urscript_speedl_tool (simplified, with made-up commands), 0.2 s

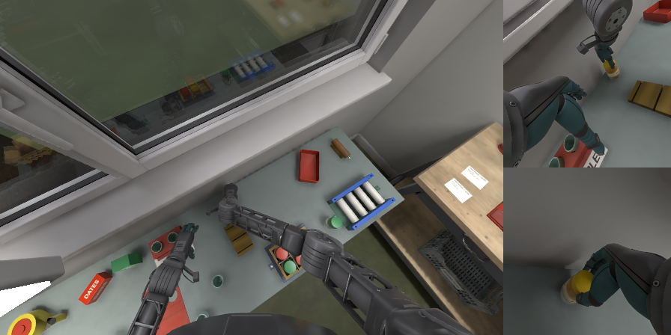R -109 909 199, 0 100 0, -1 0 100, 44, tips 15 16 124, 24 74 125, 6 74 125, -10 41 61. L -241 821 -14, 0 100 0, 0 0 -100, 96, tips 15 12 123, 21 -106 124, 4 -106 125, -13 -107 122. Base. Head 0 69. Camera 1774, 0 93 36, 100 0 0

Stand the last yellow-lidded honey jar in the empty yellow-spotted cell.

right: speedl(in_tool([-0.001, -0.001, -0.111, 0.00, 0.00, 0.00]), a=5)
right: rq_move(179)
right: set_thumb([0.000, 0.000, 0.000])
right: set_index([0.000, 0.000, 0.000])
right: set_middle([0.000, 0.000, 0.000])
right: set_ring([0.000, 0.005, -0.008])
left: speedl(in_tool([0.000, 0.000, 0.000, 0.00, 0.00, 0.00]), a=5)
left: rq_move(0)
left: set_thumb([0.000, 0.000, 0.000])
left: set_index([0.000, 0.000, 0.000])
left: set_middle([0.000, 0.000, 0.000])
left: set_ring([0.000, 0.000, 0.000])
set_base([0.000, 0.000, 0.00])
set_head([0.00, 0.00])
